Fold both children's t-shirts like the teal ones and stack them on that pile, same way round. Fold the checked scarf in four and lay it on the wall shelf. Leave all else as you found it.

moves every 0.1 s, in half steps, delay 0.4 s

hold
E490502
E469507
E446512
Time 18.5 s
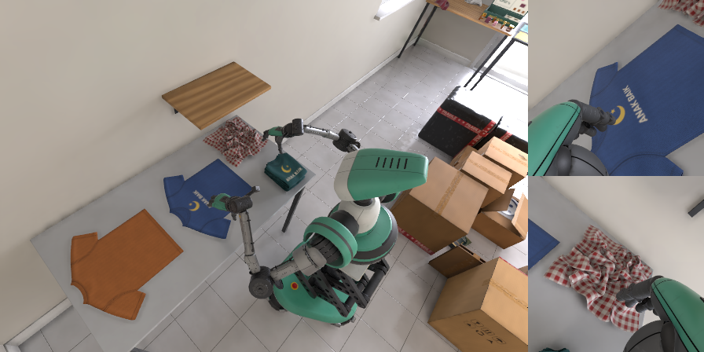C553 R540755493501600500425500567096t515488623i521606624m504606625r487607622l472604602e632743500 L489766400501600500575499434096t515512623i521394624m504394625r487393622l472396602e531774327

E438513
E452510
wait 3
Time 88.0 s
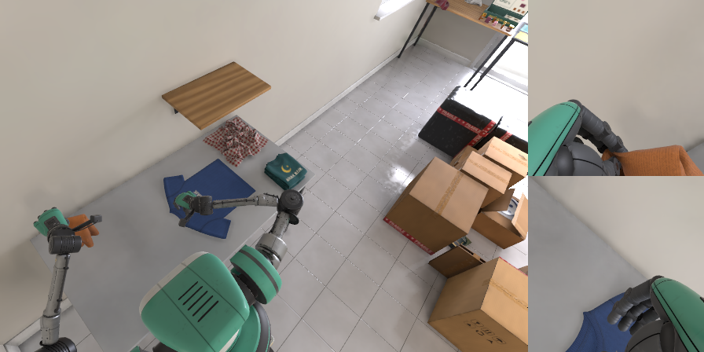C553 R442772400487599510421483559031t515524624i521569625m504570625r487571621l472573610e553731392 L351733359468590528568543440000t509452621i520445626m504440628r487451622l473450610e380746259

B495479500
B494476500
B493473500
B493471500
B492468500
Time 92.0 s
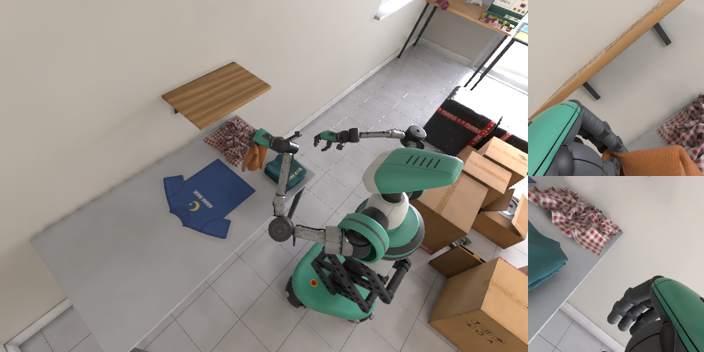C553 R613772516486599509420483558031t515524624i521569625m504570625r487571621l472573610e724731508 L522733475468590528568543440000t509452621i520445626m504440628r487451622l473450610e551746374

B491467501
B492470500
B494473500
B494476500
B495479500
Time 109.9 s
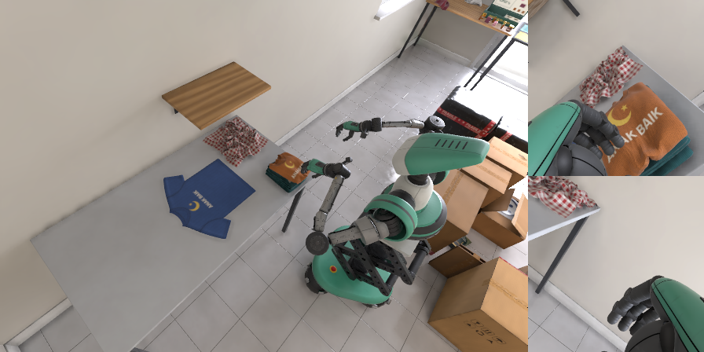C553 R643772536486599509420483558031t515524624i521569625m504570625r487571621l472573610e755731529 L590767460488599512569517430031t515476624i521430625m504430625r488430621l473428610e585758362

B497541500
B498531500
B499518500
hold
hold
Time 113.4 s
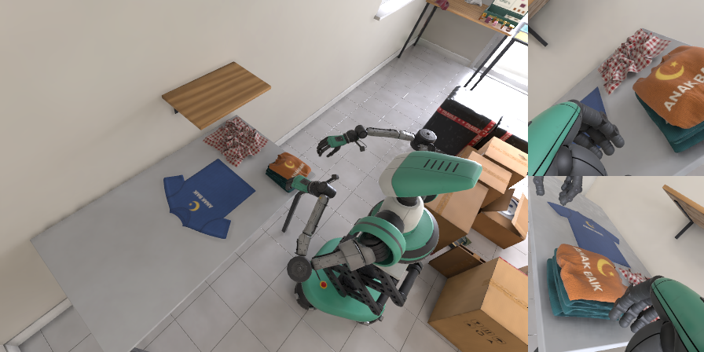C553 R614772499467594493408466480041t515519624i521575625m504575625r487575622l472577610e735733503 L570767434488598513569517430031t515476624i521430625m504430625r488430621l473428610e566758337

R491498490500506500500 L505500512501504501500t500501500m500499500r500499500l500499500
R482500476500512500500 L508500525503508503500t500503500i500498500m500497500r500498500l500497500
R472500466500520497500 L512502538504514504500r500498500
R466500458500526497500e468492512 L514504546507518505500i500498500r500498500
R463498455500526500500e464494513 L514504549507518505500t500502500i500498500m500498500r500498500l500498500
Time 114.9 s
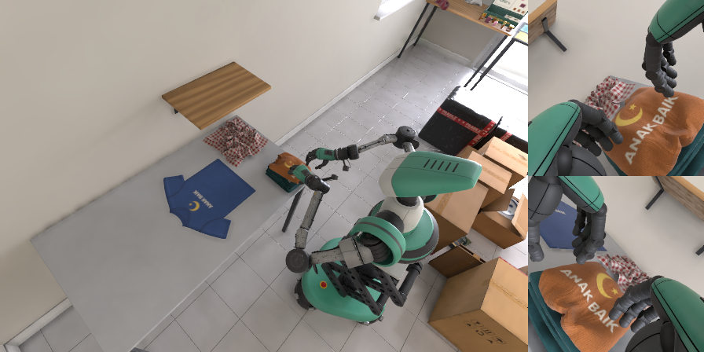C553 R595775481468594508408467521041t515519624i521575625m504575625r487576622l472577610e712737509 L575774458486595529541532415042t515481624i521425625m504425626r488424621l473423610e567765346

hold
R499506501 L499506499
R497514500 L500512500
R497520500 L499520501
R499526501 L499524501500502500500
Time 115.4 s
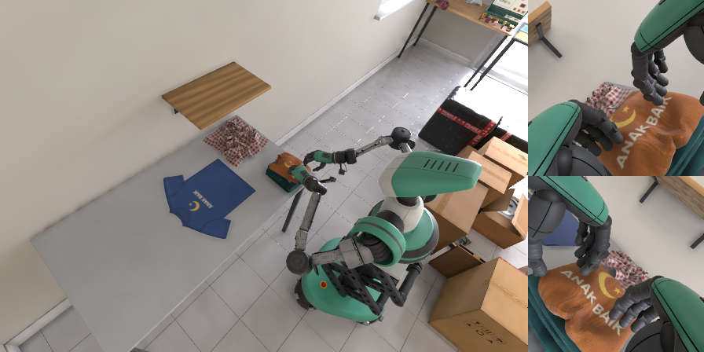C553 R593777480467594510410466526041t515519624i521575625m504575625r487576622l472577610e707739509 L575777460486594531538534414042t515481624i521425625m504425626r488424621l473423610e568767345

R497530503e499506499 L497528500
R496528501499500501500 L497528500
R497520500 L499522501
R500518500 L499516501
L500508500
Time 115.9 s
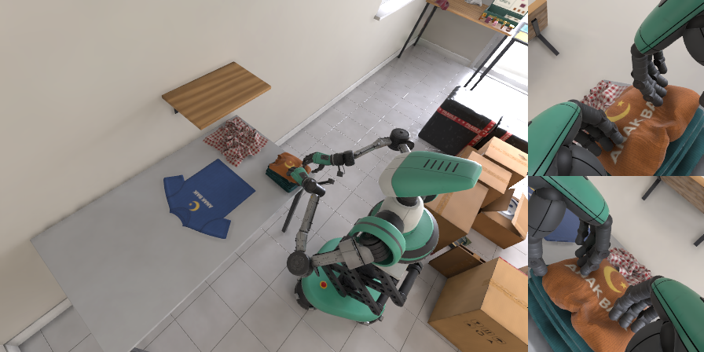C553 R593782480467594510410466526041t515519624i521575625m504575625r487576622l472577610e707741509 L575782460486594531538534414042t515481624i521425625m504425626r488424621l473423610e569768344

Rm501500500
Ri500499500
Li500501500
Rt500502500i500497500m500498501r500498500l500499500 Lt500498500i500503500m500503500r500502500l500501500
R497506500t500504500i500498500m500500501r500495500l500495500 L499502501t500496500i500501500m500501500r500505500l500505500
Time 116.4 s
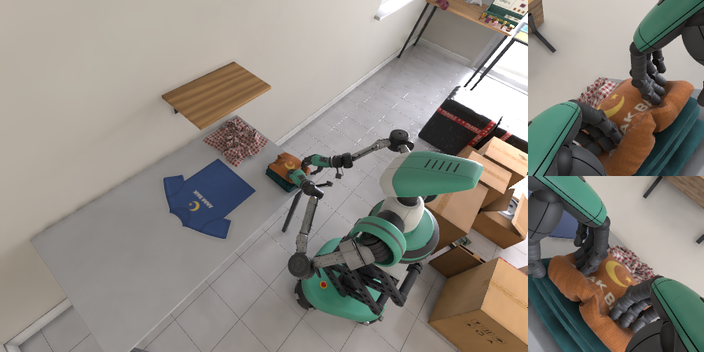C553 R592786480466594510410465526042t515519624i521576625m504575625r487576622l472577610e706743508 L574786460486594532537535414042t515481624i521424625m504424626r488424621l473423610e571769342

Rt501511498i500495499m500498499r500495500 L497502503t501489498i500505499m500503499r500505500
R497506500t500503500i500496500m500496500r500497500l500498500 Lt500497500i500504500m500504500r500503500l500502500
Rt500506499i500496500m500497500r500497500l500497500 L498502504t500493499m500503500r500503500l500502500
R497506500t499498501i500499500m500500501l500498500 Li500503500m500502500
Rt500502500i500496500m500496500r500496500l500496500 L496502504t501492498i500504499m500502499r500503500l500503500
R496508498t500501501m500496501 Lt501491498
Rt500503500r500496500l500495500 L496502504t502490498i500504499m500502499
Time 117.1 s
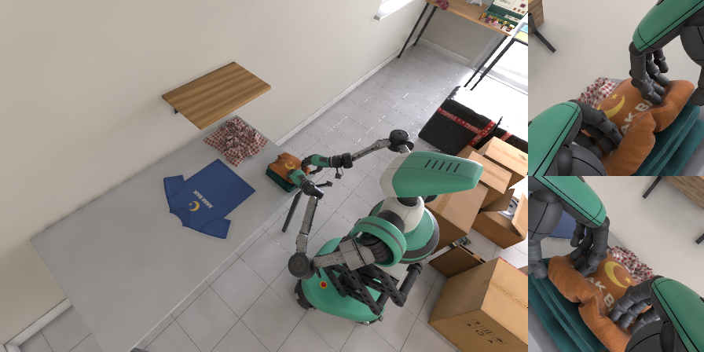C553 R592786480466594510410465526032t516526624i521572625m504572625r487571622l472573610e706743508 L574786460486594532537535414037t515479624i521426625m504427625r488429621l473427610e571769343

R496508498t500498500i500496500m500496500r500497500 L494502505t501489499i500504500m500502500l500501500
Rm500495500r500495500l501495499 Lt501495499i500502500m500501500
R497508500i500495500 L496502504t500496499i500502500r500501500l500501500
R497508500i500495500m501495500r500495500l500496500 L497502505t500496499i500503500m500502500r500502500l500502500
R497510500i500495500m501495500
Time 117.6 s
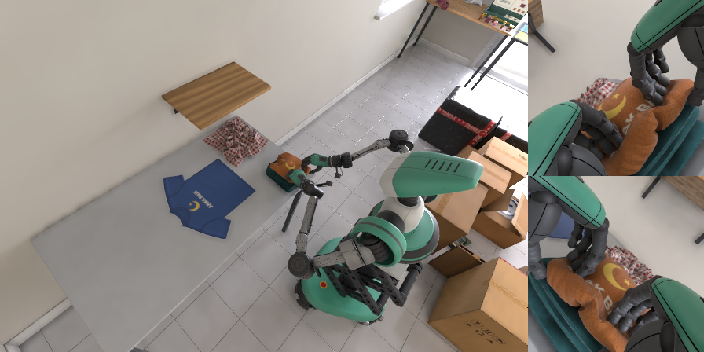C553 R591785481466593510410464526028t516527624i521569625m504569625r487566622l472568610e706743508 L574786461486594532537534414031t515475623i521429625m504429624r488432621l473430610e571769343

R499510501i500494500m500495500r500496500l500496500 L498502504
R499510501i500493500m500499500 L497502505r500501500
Ri500492499r500495500l500495500 Lt500495499i500502499r500501500l500501500
R498512504t500507499i500494498m500497499r500499500l500499500 L497504505m500501500
Rt500510498i500493497m500496499r500499500l500499500 Li500502500r500501500
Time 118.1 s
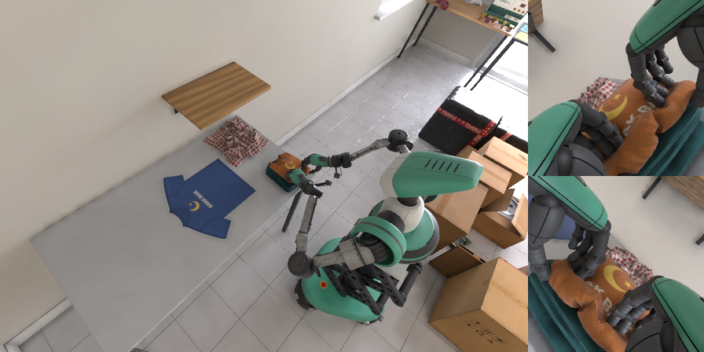C553 R590785481466593510410464526028t515523624i521566626m504566625r487560622l472562609e705743508 L573786461486594532538534414027t515473623i521431625m504431625r488434621l472432610e571769344

R499512501 Lt500496500
hold
Rt500509498i500494498 Lt500497500m500501500r500501500l500501500
Rt500509498i500493498 Lt500496499i500503499m500502500r500502500l500502500
Rt500510498m500496499 Li500504499
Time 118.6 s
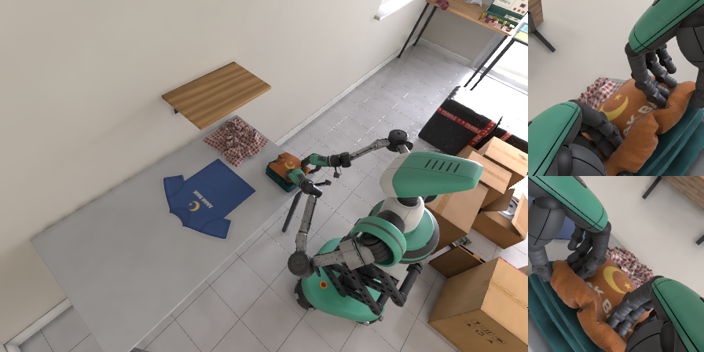C553 R590785481466593510410464526024t516525624i521562626m504564625r487557622l472558609e705743508 L573786462486594532538534414024t516470623i521431625m504432625r488435622l472433610e571770344

Rt500510498i500493498 Lt500496499
Rt500511498i500492498m501496499 Lt500497500i500504500m500502500
Rt500511497i500491498m501495499r500499500l500499500 Lt500496499i500504499r500501500l500501500
Rt499512497i499491498r500498500 Lt500495499i500505499m500502500
Rt500509497i499490497m500494498r500498500l500498500 Lt500494498i500506498m500503499r500502500l500502500
Rt500509497i499490497r500498500l500498500 Lt501494498i500506499
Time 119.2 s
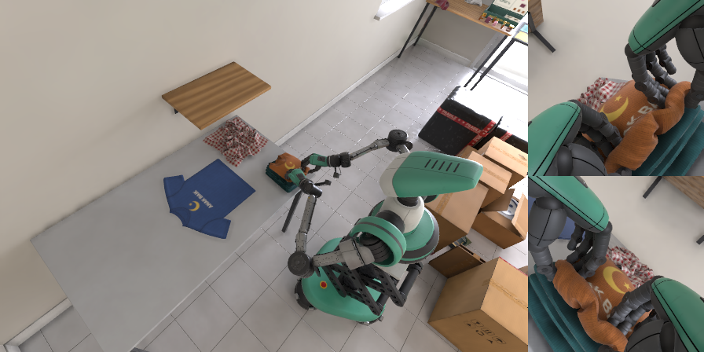C553 R590786481466594510410465526017t517530623i521560625m504563625r487557622l472558609e704743508 L573786462486594532537535414018t516466623i521433625m504434625r488437622l472435610e571770344

Rt500510497m500494499 Lt501494498i500506499m500503499
Rt500511497i499489497 Lt501495499i500506499r500501500
Rt500512496i499488496m500494498r500498500l500499500 Lt501495499i500507499m500503500l500501500
Rt501514495i499487496m500493498r500497500l500498500 Lt501494498i499507498r500502500l500502500
Rt501516494i500486495m500492497 Lt501493498i499508498m500504500
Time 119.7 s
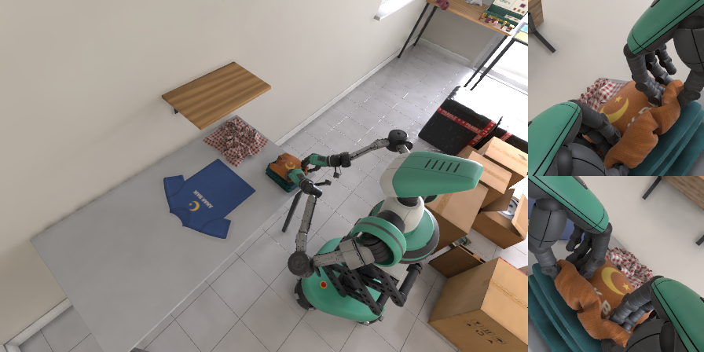C553 R589785481466593510410464526007t517537622i521558625m504560624r487555622l472556609e704743508 L573786462486594532537535414008t516459621i521436625m504437624r488439622l472437610e571770344

Rt501517494i500485495 Lt501492497i499509497m500504499r500502500l500502500
Rt501518493i499484494m501491497r501497499l500498500 Lt501491497i500510498m500504499
Rt501520492i498483494m501491497 Lt501490496i500511497m500505498r500502500l500502500
Rt501521491i499482493m501490497r501497499 Lt502489496i500511497
Rt502522490r500497499l501499500 Lt502488495i499512496m500506498r500502500l500502500
Rt502524489i499480492m501489496r500496499l501498500 Lt502486494i499513496
Rt501525489 Lt502485493i499514495m501507498
Rt501527488i496480492 Lt502484492r500501500
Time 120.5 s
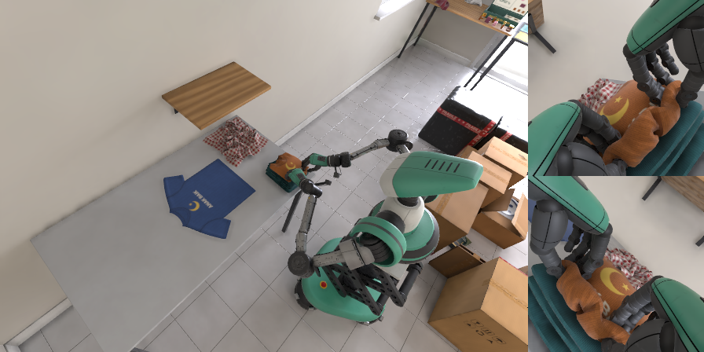C553 R589785481465593510410464526004t517538622i520557626m504558625r487553622l472553609e704743508 L573786462486594532537535414002t516456621i521438625m504440624r488442622l472440610e571770344

Rt501528486i496479491m500489495r501497499l500499500 Lt503483492i500515495m501508497r500502500l500501500
Rt502529486i498477490m500488495r501496499 Lt503482491i500516495
Rt503529486l500499500 Lt503481490i499517494
Rm501488495 Lt503479490m500509497
Rt503530485i500476490m501488495l500499500 Lt503478489i498518493l500501500
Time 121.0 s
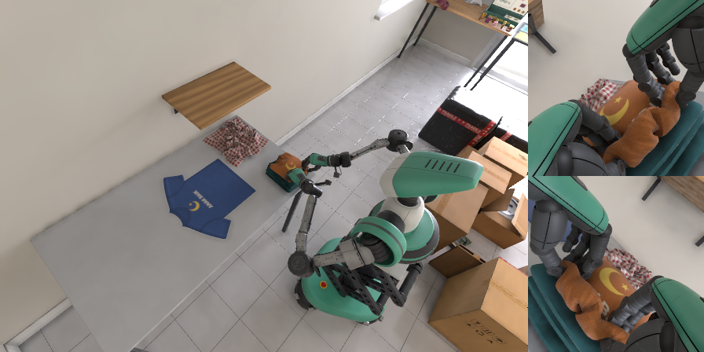C553 R589785481465593510410464526003t517538623i519556626m504557625r487551622l473550609e704743508 L573786462486594532537535414001t516455621i521439625m504440625r488443622l472442610e571770344

Lt503477488i499519493m500510496r500501500
Rt502530485 Lt504476487r500502500l500501500
Ri498476489m501487495 Lt504476487m500511495
Rt502531485r500497499 Li500520492
Ll500501500
Ri498476489
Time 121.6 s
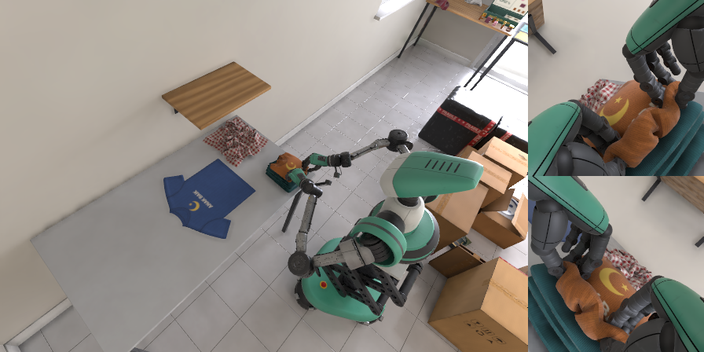C553 R589784481465593510410464526003t518538623i522555627m504556625r487550623l473549609e704743508 L573786462486594532537535414000t515455621i520439625m504440625r487445622l472444610e571770344

Rt502532484
R503516503 L499506501
R501514501 L499504501
R500514503 L499502501
R501512501 L499502501
R501510501 L499502501
R501510501i497475489 L499502501
R501510501
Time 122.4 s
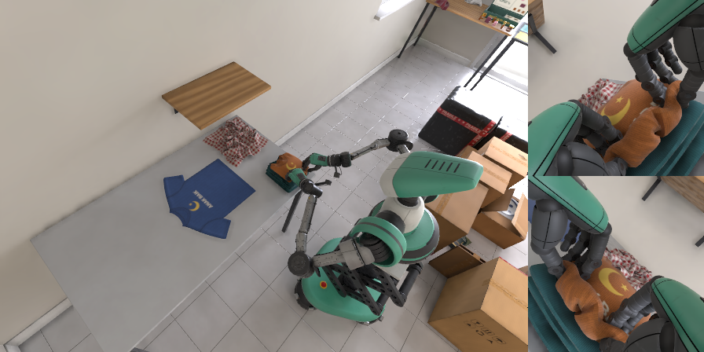C553 R589784481465593510410464526002t518538623i522555627m504555626r487549623l473549609e705742508 L573786462486594532537535414000t516455621i523439625m503441625r488446622l472445610e571769344

hold
Rm500487494
hold
hold
hold
hold
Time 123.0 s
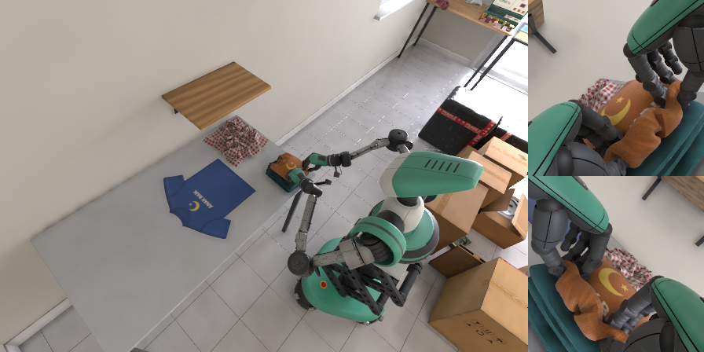C553 R589784481466593510410464526002t518537623i522555627m504555626r487549623l473549609e704742509 L573785462486594532537535414000t516455621i523440625m503441625r488446622l472445610e570769344

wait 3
R501502504499502496500 L499492501
R501490507 L496480501497498500500
R498476510t502533484 L491466502t503478489i497518493m501510496
R497462511499504499500 L490456504500498500500t501486494i497514496m501508498e485480513
R494456511t500527488i497479491m502490495 L487454503500496500500t500493497i498510497m501505498
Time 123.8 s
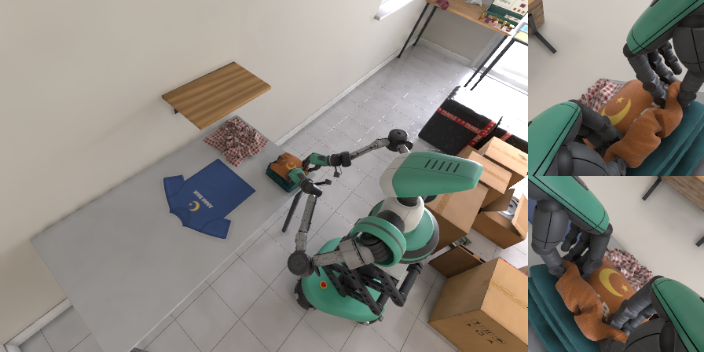C553 R589784481466594510410465526002t518537624i522555627m503554626r487549622l473549609e704742509 L573785462486594532537535414000t516455621i523439625m503441625r488446622l472445610e570769344

R491458511500504497500t499519493i498483494m502492497e489476502 L484456506t501492497m501506498r500501500
R486458515501504499500t499516495i498485495m502493498e489474502 L484456509500496500500t501490497i500510497l501501500
R485458516500504500500m501493497 L481458509500496500500
R485460519500504500500t499519494i497486495m501492497 L478458511500496500500
R483460520500504500500m500492496 L477458513500496500500i499511496r500501500
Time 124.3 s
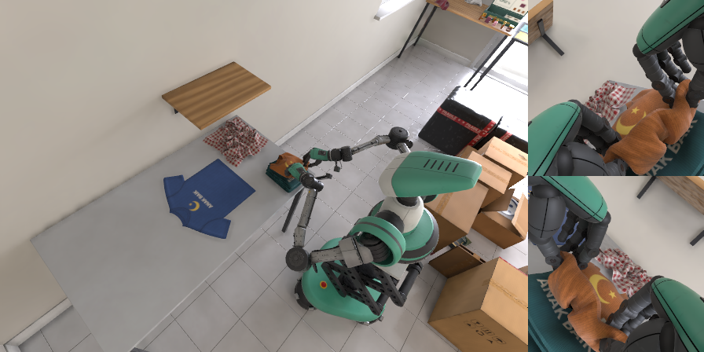C553 R588776484468594510410467529002t518537624i522555627m503554626r487548622l473549609e704739509 L570775463486594530540534415001t515457622i521440626m503442626r488446622l472445610e568766348

R482462522500504500500 L478460514500494500500l500501500
R482462522500504500500i497486495 L476460516
R482462522501506501500t499522492i497485494m501491496 L476460516500496500500m501507497
R480462520t500525490i497483493m501491495 L475462517500496500500t502486494i500513496
R479464521500504500500t501529488i497481492m502490495 L475464517501496501500t502483492i499515494m501508496
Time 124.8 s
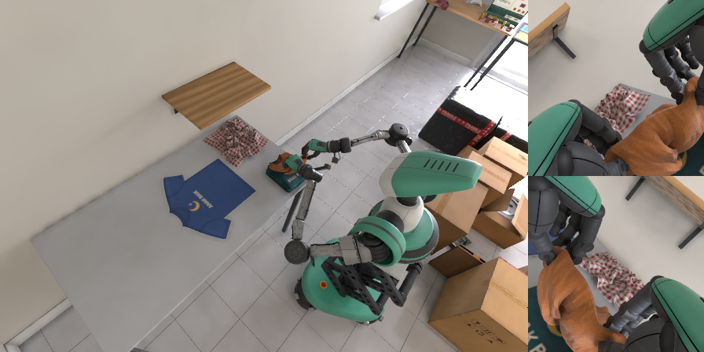C553 R584764488469595511411467532003t518535625i523553626m504553627r487548622l473549609e700734509 L564764466485594530543533416001t516456623i521440626m504441626r488448622l473446610e565761354

R476466524t501532486i494480491m502489494 L473464518t502480490i499516494m500509496
R476466524t501535484i493479491m502488494e480480496 L472464520500498500500t503477488i499518492m500510495
R474466525503502500500t503537481i497475488m500487493e480478496 L470466521500498500500t503474486i499520492m500511495
R476468527 L472466522t504473485i499521491
R474468525500502500500 L470468521501496501500
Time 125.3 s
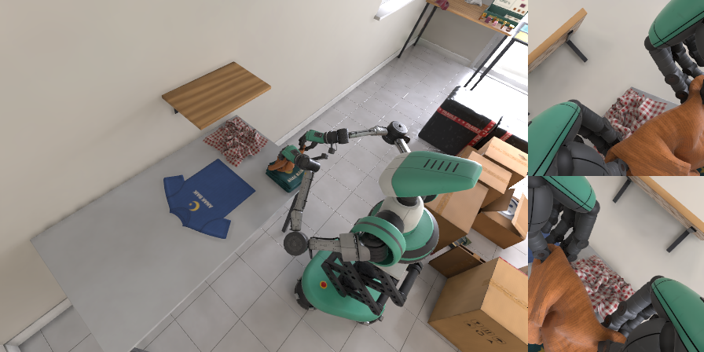C553 R578754494469595512412467536003t518535625i523553626m504553627r487548622l473549609e695730509 L558753471484594529546534418000t516456623i521440626m504442626r488448622l473446610e564757362

R474466525500502500500 L472466520t503473485m501512494
R476466524t503537481 L473466518r500501500
R479464521501502501500 L476462518500498500500t501472485i493520492
R480462520 L476460518
R482460519 L479460516
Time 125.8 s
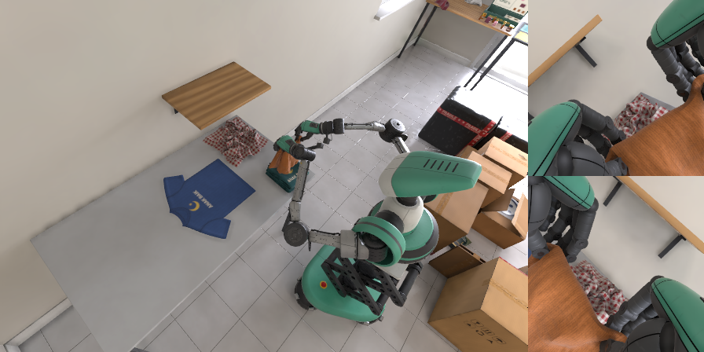C553 R571745501470595512413468537002t517536625i522553626m501552626r487548622l473549609e689725508 L550744477483594529547534418000t518456622i526441626m503441626r488448622l473446610e563751370

R483460517500502500500 L481460514i498522491l500501500
R488466513 L484466509
R492476512 L490476506
R497488505 L494486502
R500496503
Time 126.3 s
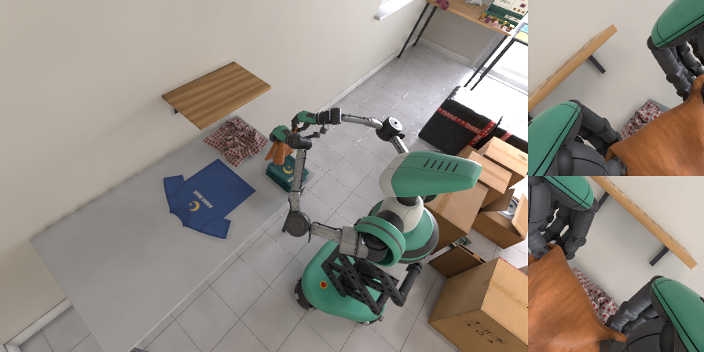C553 R565734506470595512413468538002t517536625i522553627m501552626r487548622l473549609e681721505 L544733483483594529548533419000t517455622i522440626m503442626r488449622l473447610e564743379

hold
hold
hold
hold
hold
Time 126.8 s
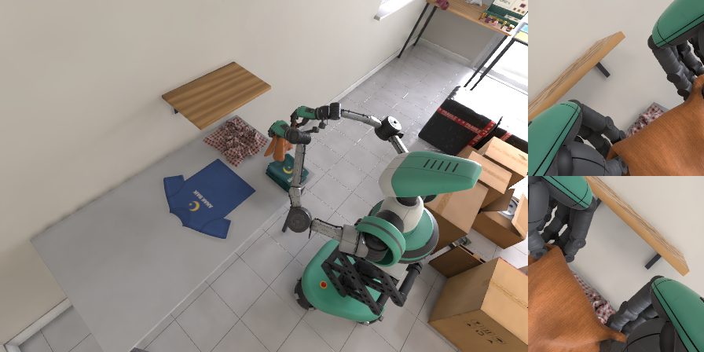C553 R563731508470595512413468538001t517536625i522553627m501552626r487548622l473549609e680720504 L543730484483594529548533419000t519455622i526440626m503442626r488449622l473447610e564741380

hold
hold
hold
hold
hold
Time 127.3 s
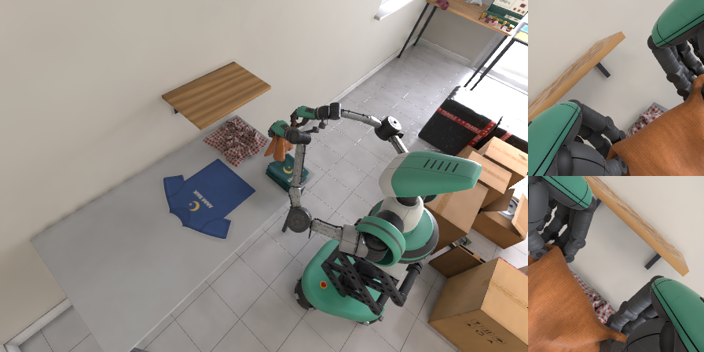C553 R563731508470595512413467538001t517536625i522553627m501552626r487548622l473549609e680719504 L543730484483594529548534419000t519455622i526440626m503442626r488449622l473447610e564741380

hold
hold
hold
hold
hold
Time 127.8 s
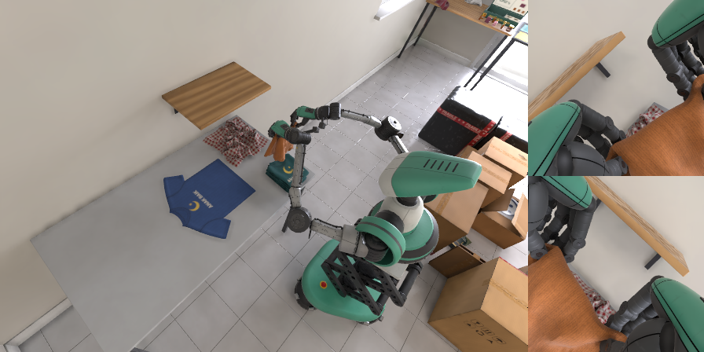C553 R563731508470595512413467538001t517536625i522553627m501552626r487548622l473549609e680720504 L543730484483594529548534419000t519455622i526440626m503442626r488449622l473447610e564741380

hold
hold
R492500509501500501500 L490500506
R481500517e486494494 L479502516501500501500
R469504525503498503500 L469504525
R463506530 L461506529504502502500
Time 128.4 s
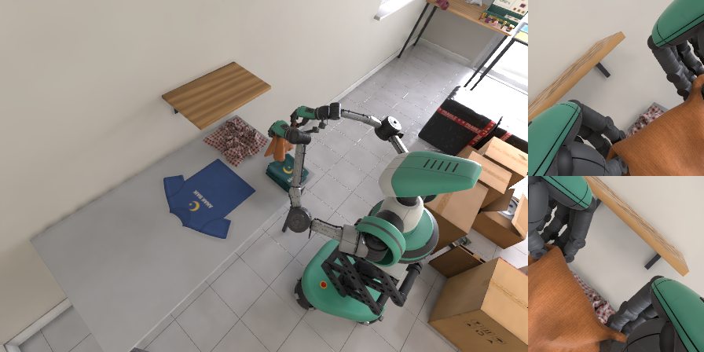C553 R563731508470595512413467538001t517536625i522553627m501552626r487548622l473549609e680720504 L543730484483594529548534419000t519455622i526440626m503442626r488449622l473447610e564741380

R464508532503498503500 L463510528
R466508528504498504500 L466512525503502503500
R475510523504498504500 L473512521503502503500
R481512517504498504500 L479514516504502502500
R485520513 L484522512505502503500e499508499
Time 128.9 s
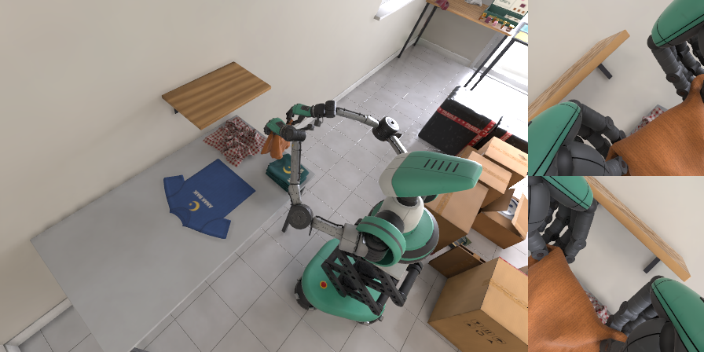C553 R557731513468594513413466537001t517536625i522553627m501552626r487548622l473549609e675719502 L537730489483594530547535419000t519455622i526440626m503442626r488449622l473447610e566739384

R488530511503498503500 L485532510e498512494
R490540509501500504500t502534484i496477489m504488494 L488542508
R492546509501500504500t502529487i497479491m504490495 L490548506504500502500t501475487i494519492m501511495
R495548507t501528488i497480491e505518503 L493548504t499483492i494515494m501509496
R499546501503500503500t500520493i498484494m501492496e507516505 L496546501503498503500t498490496i495512496m501507498
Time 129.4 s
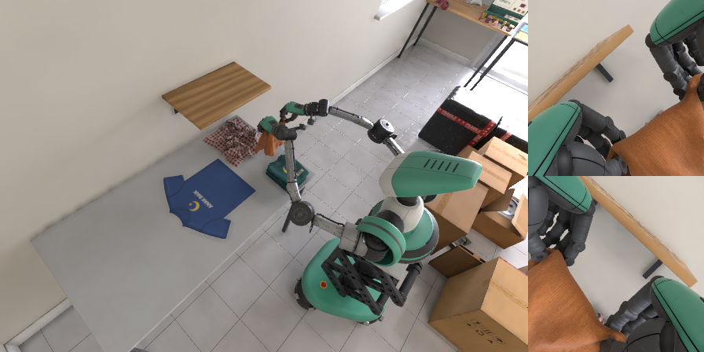C553 R550735518465593514414462534001t517536625i522553627m501552626r487548622l473549609e670722500 L530734495482592533545538419000t519455622i526440626m503442626r488449622l473447610e567739387

R504542496501500504500t500523492i499482493m500491496e515520508 L503540497503498503500t500487494i497514495m501508497
R510540494501500504500t501526490i498480492m500490495 L510538491504500502500t501483492i498516494
R518538490501500504500t501530487i495480491m501488494 L516536485504500502500t501479490i498518493m501509496
R524536482501500504500t500529488i494481492 L520536480504500502500t502476488i499519492m501510495
R527534479501500504500t501531487i495480491 L524534476505500503500t503474486i499521491m501511495
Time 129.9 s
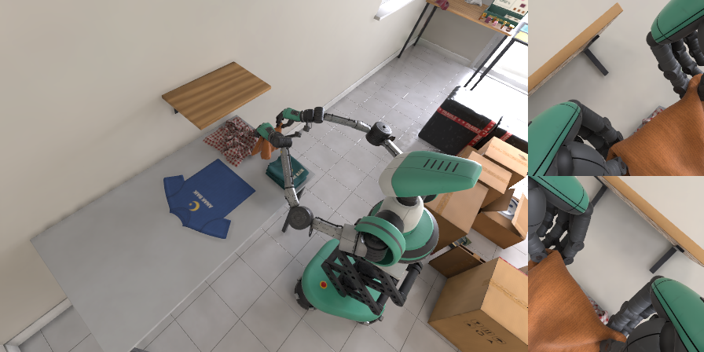C553 R548748520462591516415459533002t517536625i522554627m504553627r487548622l473549609e671729501 L527748497480591536544541420000t517456622i522440626m503442626r488449622l473447610e567747384

R528532478501500504500t501533484i495478490m501488493 L526532475t503472485i499522491
R528532475501500504500t502537482i495476489m501487493 L526530475504500502500
R527530476501500504500t503538481i496475488m502486493 L525528477504500502500
R527530476501500504500 L525528477504500502500m502512494r500501500
R528528478501500504500e528514507 L524528476503500503500
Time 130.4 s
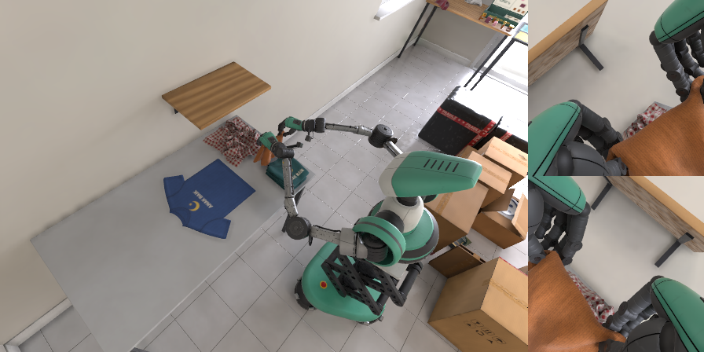C553 R553758516458589517417455532002t517536625i523553627m504553627r487548622l473549609e679735505 L533758492478589540543546422000t517455622i522440626m503443626r488449622l473447610e567757375

R528526478503500503500t502534483i497476489m496487493 L526528475503500503500m501512494
R528526475503500503500t502537481i497474488m495486492 L527526473504500502500
R528526475501500504500 L528524475504500502500
R528524475t502534483i497476489m501487493 L528522475
R530522473501500504500t503536482i497475488 L527522473504500502500
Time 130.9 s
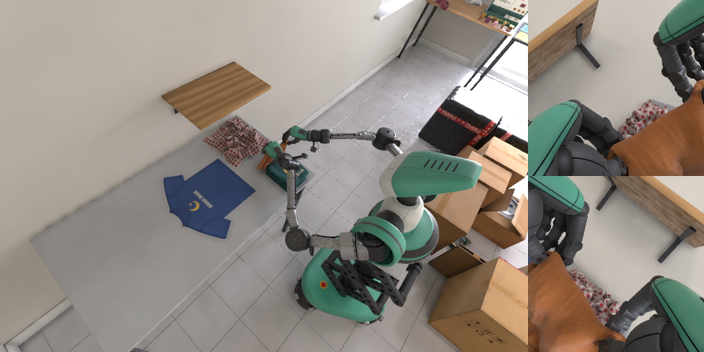C553 R559766510454587518419451532002t518536625i521553627m509553627r487548622l473549609e686740506 L539765487476587543542549424000t518455622i523440626m504442626r488450622l473447610e568763367

R530520473t502529487i498479491m504489494 L529522472e506514462
R530520473501500501500t501523491i498482493m504491496 L529520472501500501500
R530518473501500501500t501521492i499483493 L529518472501500501500
R531520472500500503500 L529520472501500501500
R531518472500500503500 L530518471503500500500
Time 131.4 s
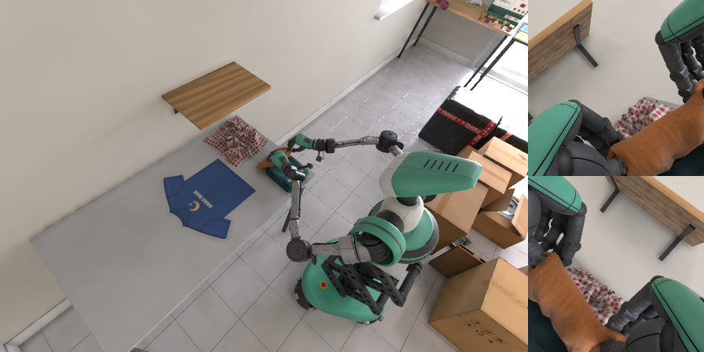C553 R567772503451585520421447531001t516537625i521554627m501552627r487547622l473549609e693745507 L546772480474585546541553426000t517455622i523440626m503443626r488450622l473447610e570770358

R530516471501498501500t499520493i495485494m500491495e523506501 L530516471503500500500t501479489i497519492m501510495
R531514472501500501500t499524491i493484494m500490495e521504500 L531514472501502501500t500487494i497514495m501508496
R530512471501500501500t499527489i493482493m500489494e523506499 L531512472t499490496i498513496m501507497
R533510471t500526490i494482493e521506497 L533510471500500500500t500488495i499514495
R533510471t500522492i496484494m502491496e521506500 L532510469t500489496i500513496
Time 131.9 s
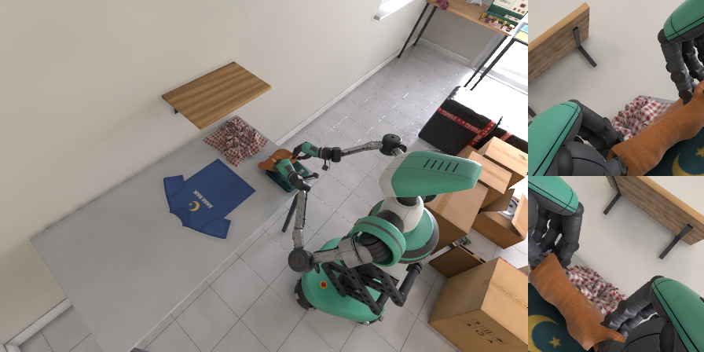C553 R575778496449583521422445531002t519536625i527552626m504553628r487547622l473549609e700750507 L554778472473583548541555427000t517455622i523440626m503443626r488450622l473447610e573774349

R531508472m502491496 L530508471t500485494i499514495m501508497
R525506477t502526490i501482493m502491495 L523506477t501482492i499516494m501509496
R518502484t503530488i501480492m501489494 L517502483t501479490i498518493l500501500
R510502491t503533486i499479491 Lt502476488i498520492m501511495
Rt500526490i494484494m501490495 L503500497t501483492i499516494m501509496
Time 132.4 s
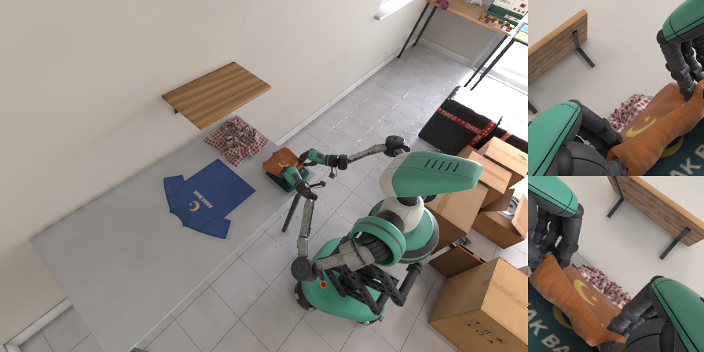C553 R584781487448583521423444530002t515535625i518553626m503552627r487547622l473549609e706752506 L564781464473583549540556428000t517456623i522440627m503443626r488450622l473447610e576776339

Rt500521493i497486495m501492496 Lt500489496i500513496m501507497
Rt501524491i499483493m501491495 Lt501485494i500515495m500508496
R501498501t502528489i499481493m501490495 Lt501482492i499517494m500509496
Lt500487494i499514495m500507496
Rt499521493i495486495m501491496 Lt500488495i500513495
